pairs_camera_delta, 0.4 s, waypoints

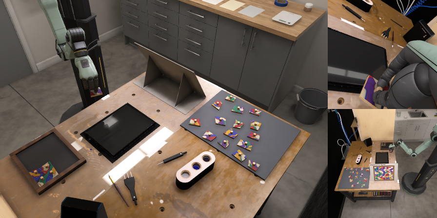R -346 -105 1326, 0 72 69, 39 64 -66, 0, tips 19 44 149, 21 72 150, 8 52 86, -13 48 77. Base. Camera 1027, 0 -72 -69

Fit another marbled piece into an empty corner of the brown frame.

position x=-1 y=+0 z=-1 thumb thumb_x=+1 thumb_y=+2 thumb_z=-1 index index_x=+0 index_y=-1 index_z=-1 middle middle_x=+0 middle_y=+0 middle_z=+0 ring ring_x=+0 ring_y=+0 ring_z=+0 | base forward=+43 left=+1 turn_left=+3.3
